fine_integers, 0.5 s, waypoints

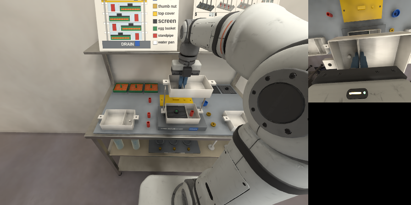R 451 34 261, -1 0 -100, 1 -100 0, 4. Base. Head 1 43. Camera 7 152 572, 73 2 -68, 2 -100 0
45073,3411,26061,-31392,-107,131,374,0,0,0,249,7521

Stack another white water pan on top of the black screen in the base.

45057,3467,22267,-31486,-194,232,0,2,3,-1,246,7520
